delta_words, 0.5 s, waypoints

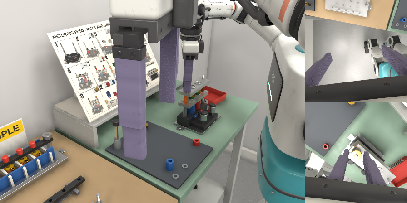R 120 384 839, 0 100 0, 7 0 100, 37. L 2 184 303, 0 100 0, 31 0 95, 128. Base. Camera 549, 0 47 88, 100 0 0

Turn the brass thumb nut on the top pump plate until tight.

R ccw 61 L right 0 B500500500
